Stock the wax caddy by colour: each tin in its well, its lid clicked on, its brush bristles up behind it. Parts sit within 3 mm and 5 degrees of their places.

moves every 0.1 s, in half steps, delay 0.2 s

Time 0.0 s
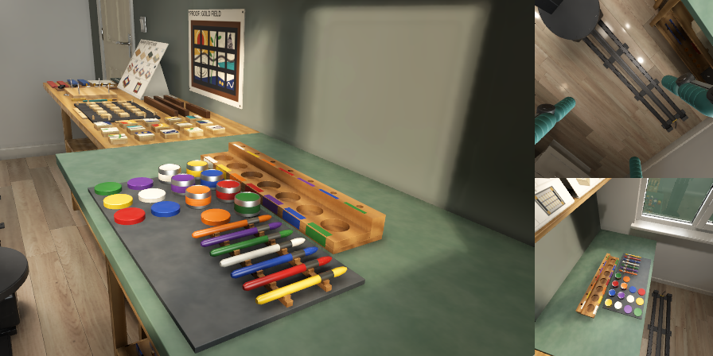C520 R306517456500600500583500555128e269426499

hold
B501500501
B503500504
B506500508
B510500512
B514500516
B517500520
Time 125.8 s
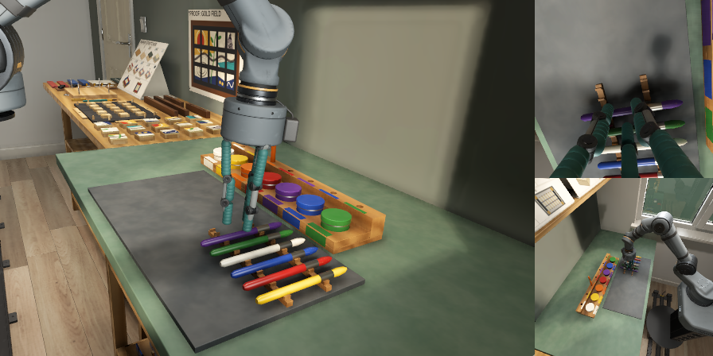C520 R490576409492600495544508589030e457461398

R500520500
R500512500
R500504500
hold
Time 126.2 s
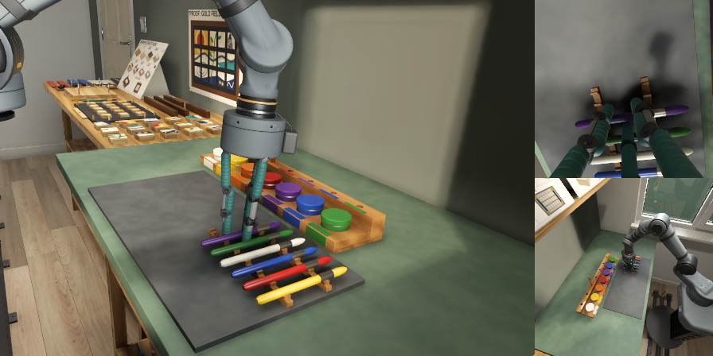C520 R490581409492600495545508589030e459464399

R500500500
hold
R500500500500500500470
hold
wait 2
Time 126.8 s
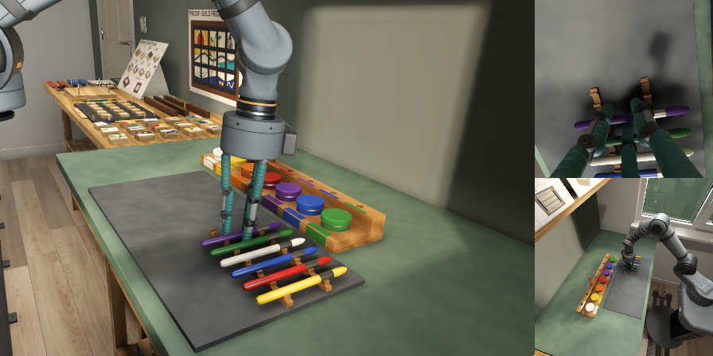C520 R490581409492600495545508589029e459464399

hold
hold
hold
hold
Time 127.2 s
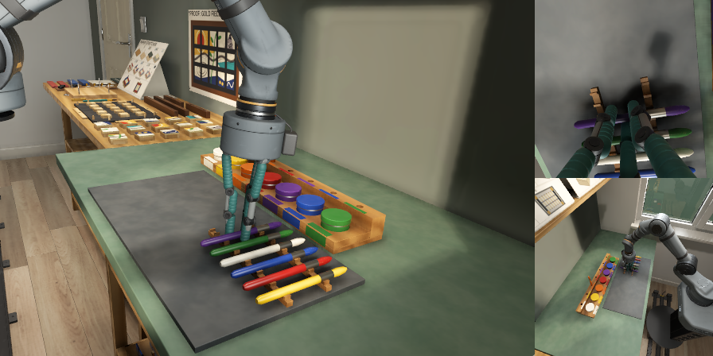C520 R490581409492600495544508589019e459464399

R500492500
R500480500
R501466503502500497500
R503454506505500491500
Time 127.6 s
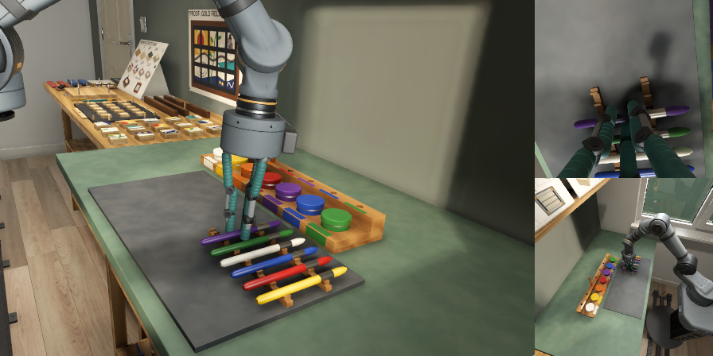C520 R490580409492600495544508589019e459464399

R508450514507500483500
R515458527512500475500
R520468539516500472500
R522474542518500471500
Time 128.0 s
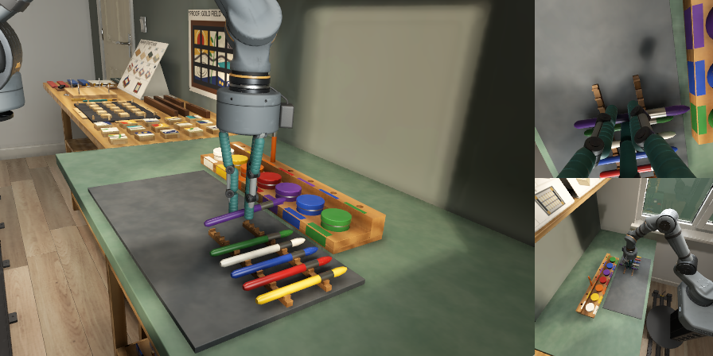C520 R491572410500600498545502589019e452457397

R525474546519502470500
R525474549521502471500
R527476554521500471500
R528480557521500471500
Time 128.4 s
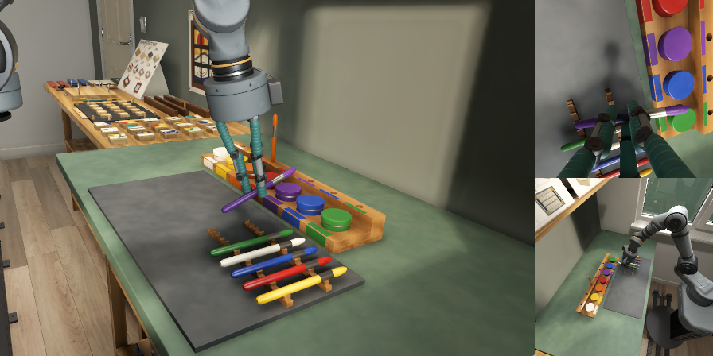C520 R497565421525596512543478587019e444450395

R528480560521500471500
R528480557523502472500
R527482554523502472500
R527484550523502472500
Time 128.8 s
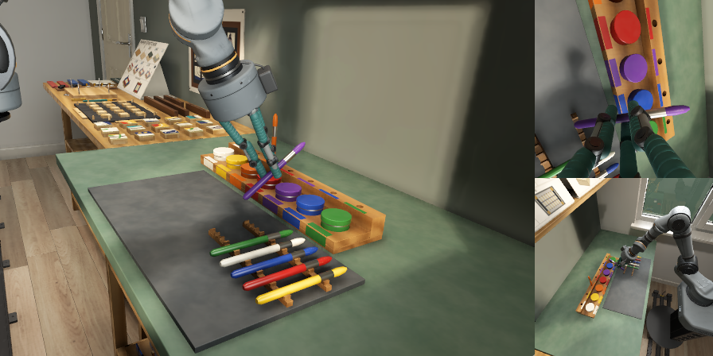C520 R502560431543587524537458583019e440449396

R526488547523504472500e516522529
R527488545523504472500e522526538
R527488543521502471500
R527490538521500471500
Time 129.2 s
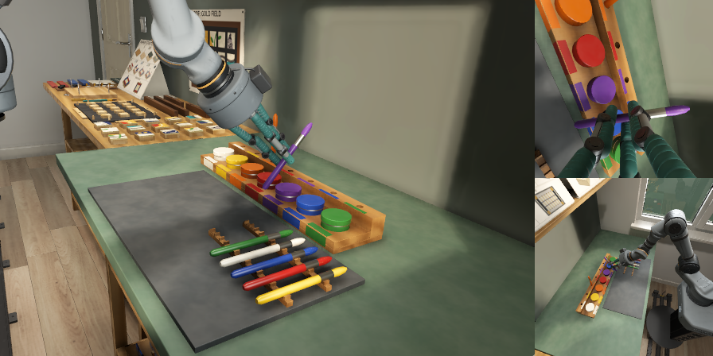C520 R509557443563568538526436572019e442452400

R527490534519500470500
R526490531520500468500
R523492529519498467500
R521494523516496468500
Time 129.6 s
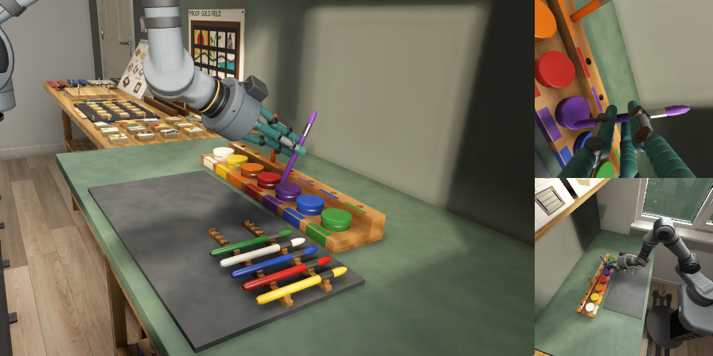C520 R515554451576546546511422561019e448461408

R522494522516496468500
R522496522515496469500
R520498521512496475500
R518500517509498484500
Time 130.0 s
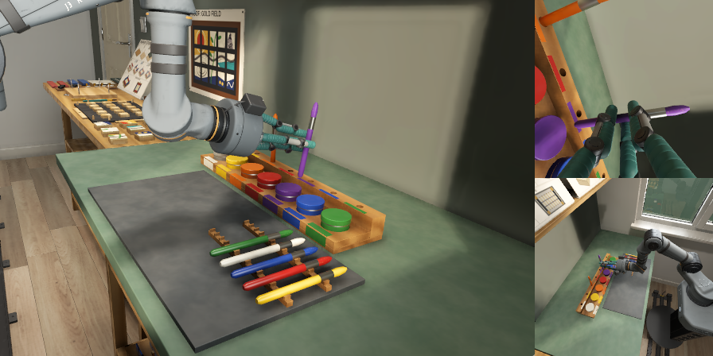C520 R519553456582524551492415553019e453477414

R513500510504500493500
R507500504
hold
hold
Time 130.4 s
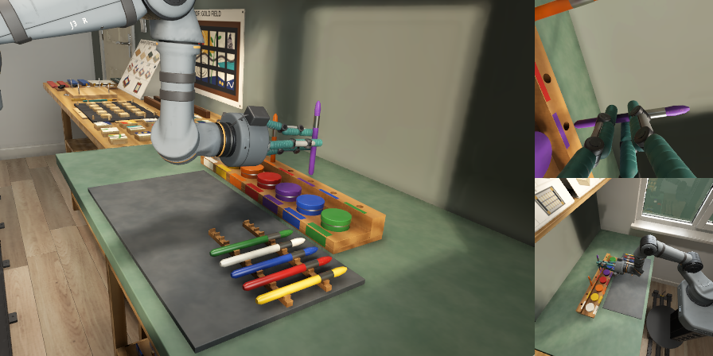C520 R524553459584510553480414547019e456487416

R499510502
R499522502498500499500
R499526502
R500526500
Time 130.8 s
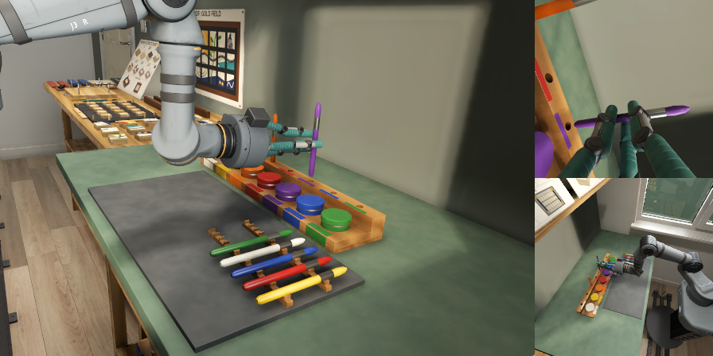C520 R524554459584510553480414547019e456488416

R500530500
R501534498
R500534500
R500530500
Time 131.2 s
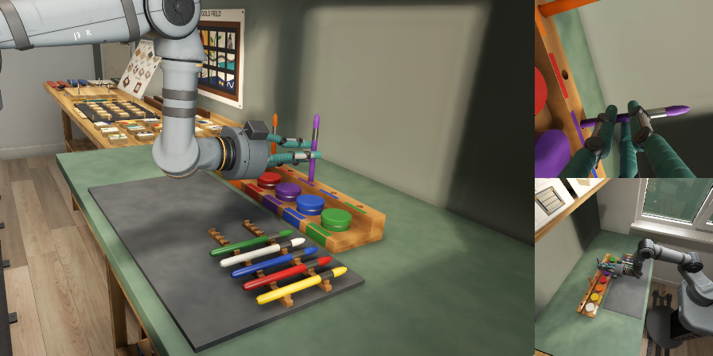C520 R524561460584510553480415548019e457494418

R498522499
R500512500
R500506500
hold
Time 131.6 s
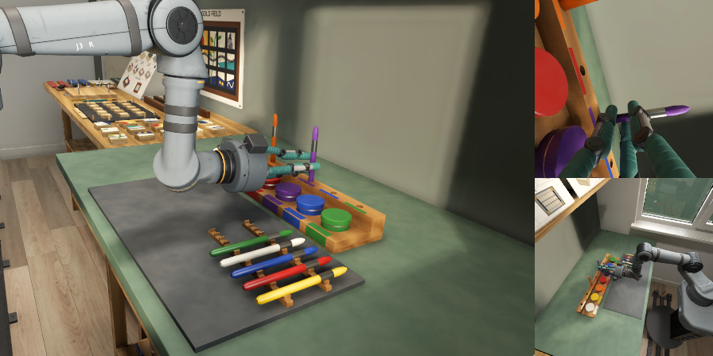C520 R524566459584510553480415548019e458500418

hold
R500500500500500500511
hold
hold
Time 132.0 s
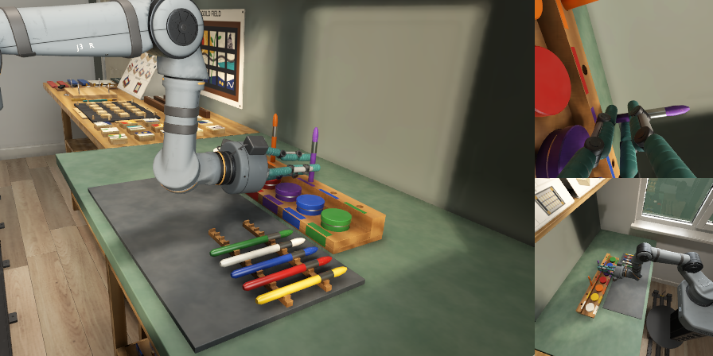C520 R524567459584510553480415548019e458501418

hold
R498500499
R489498491
R477498485499500502500
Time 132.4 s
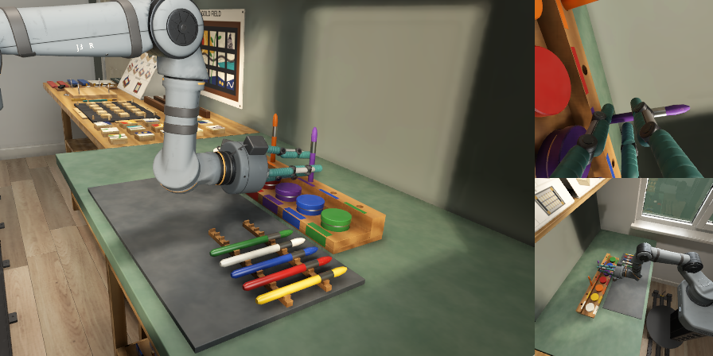C520 R524567459584510553480415548030e458501418

R471496479496500507500
R472498477492502514500
R476500477487504523500
R482502479486506529500
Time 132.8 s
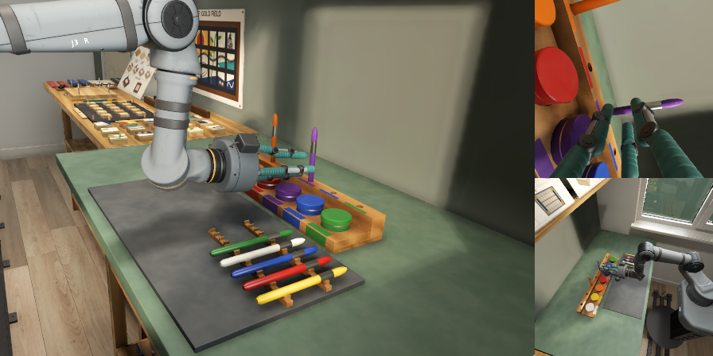C520 R519566456584515553484415550030e457498418

R485504473484506532500
R483504465482506531500
R482502455482506531500
R479502451482506531500
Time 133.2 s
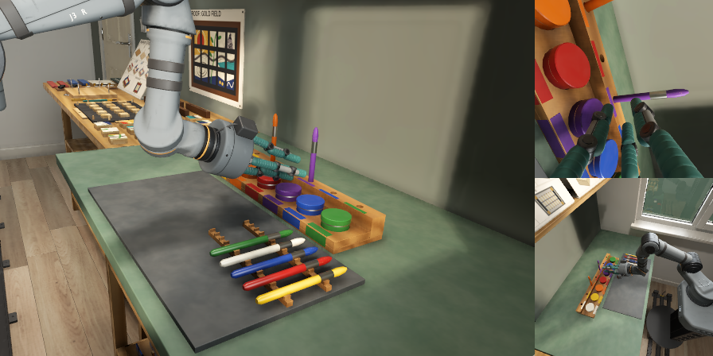C520 R514567450580538547504419559030e455482417

R479502447482506531500
R480502445482504531500
R481502448482502531500
R482502451480500532500
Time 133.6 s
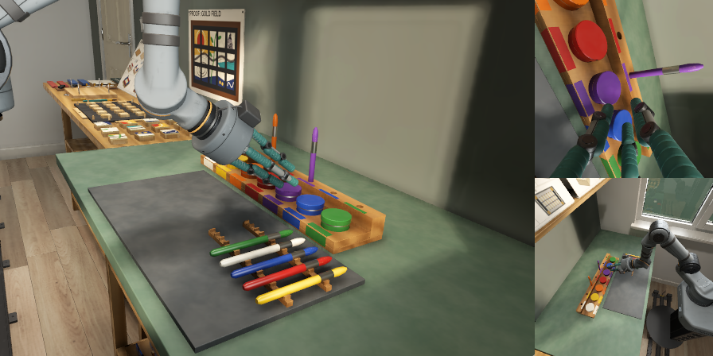C520 R510567439570561537524430568030e452466409

R483502453480498532500
R482504455481498530500
R482506455481496530500
R483508456481494530500
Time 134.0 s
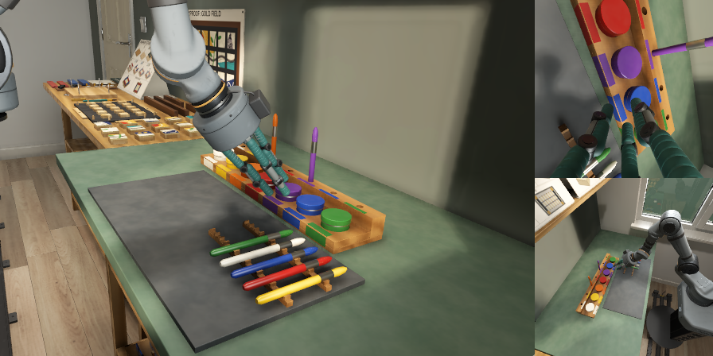C520 R506568430556578529537446575030e447455400

R487508454479494529500
R484508454479494529500
R481508460481494530500
R482510462482494531500
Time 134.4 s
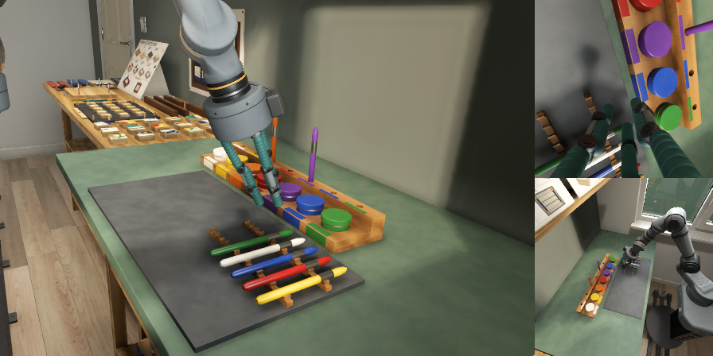C520 R502569419534593516544469584030e446453393

R485512462482494531500
R483512461481494530500
R483512461483496530500
R485512462484498528500
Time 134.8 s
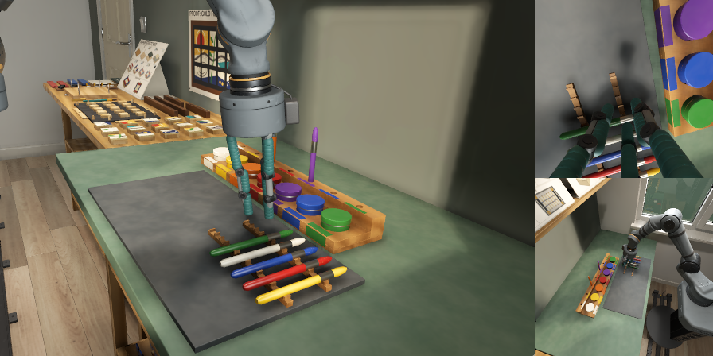C520 R498571411510599505544491589030e450457391

R487512465489502519500
R490512474494504510500
R494506483
hold
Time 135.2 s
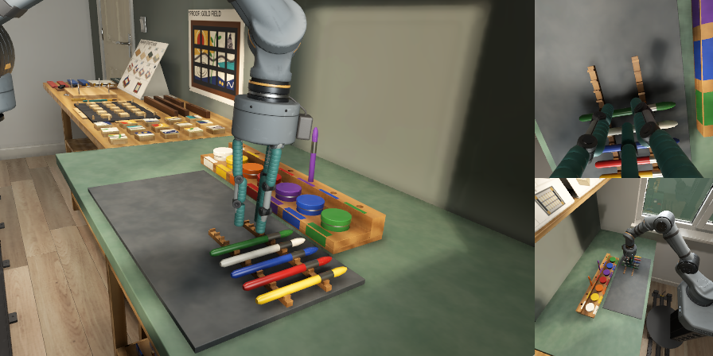C520 R495574404494600496543506590030e457462392

hold
hold
hold
R500506500
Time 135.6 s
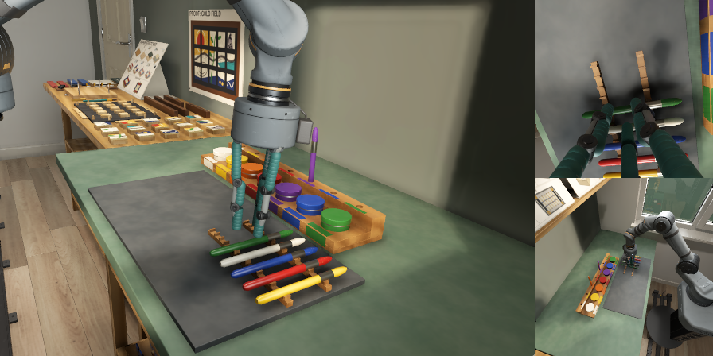C520 R495574401492600495544508589030e458463392

R500514500
R500522500
R500526500
R500524500
R500518500
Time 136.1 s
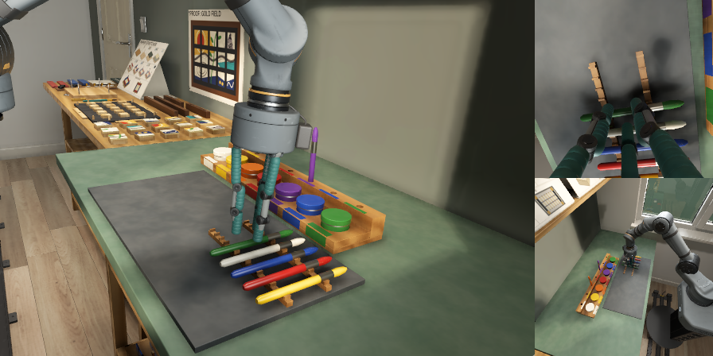C520 R495576401492600495544508589030e459464392

R500510500
R500506500
hold
hold
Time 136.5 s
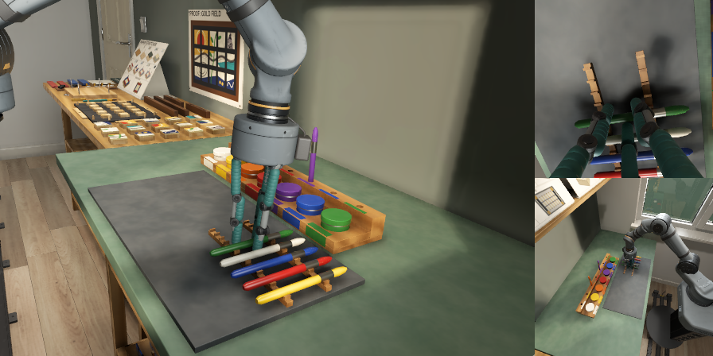C520 R495581401492600495544508589030e461466393

R500500500500500500470
hold
hold
hold
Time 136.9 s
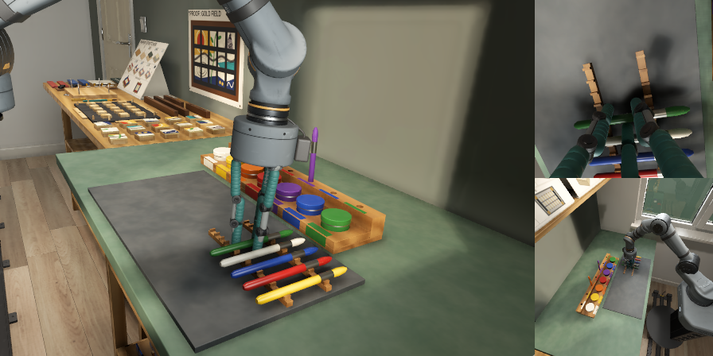C520 R495582401492600495544508589029e461467393

hold
hold
hold
hold
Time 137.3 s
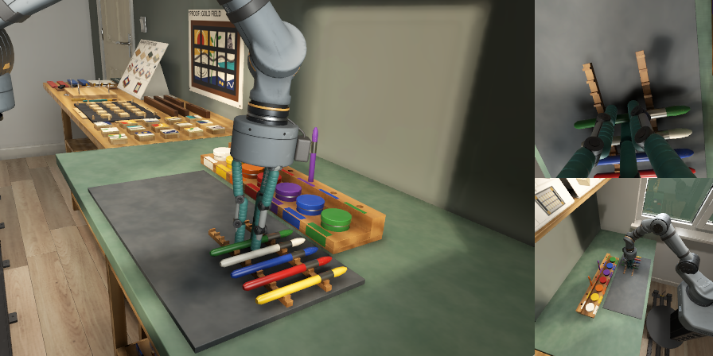C520 R495582401492600495544508589019e461467393

R500496500e497504494
R500486500
R500472500
R502464501502500492500
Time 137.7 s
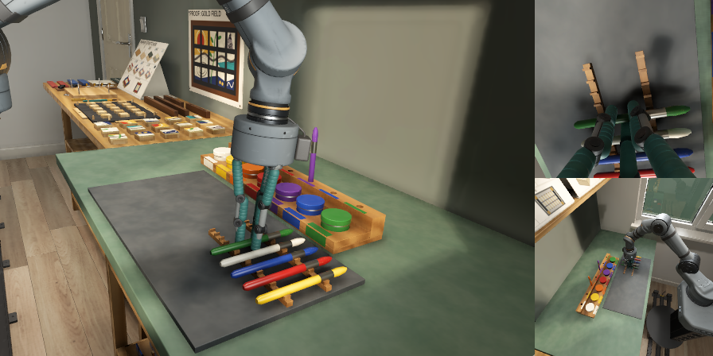C520 R495581402492600495544508589019e461467392

R505462503504498484500
R509466505508498477500
R515472506511498472500
R520476509513500468500
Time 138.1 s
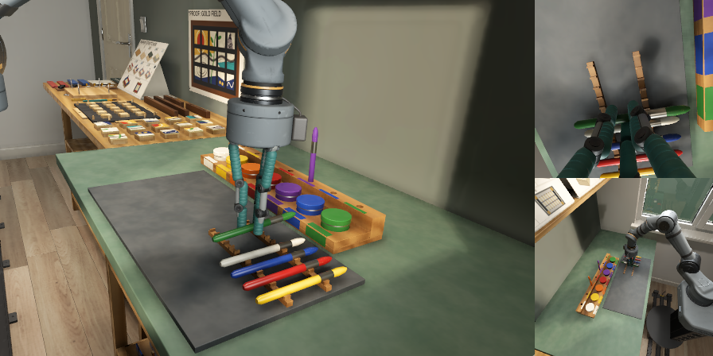C520 R496573402500600497544502590019e455461390

R524478511514500467500
R529476514516500468500
R534476517518500469500
R539476520518502469500
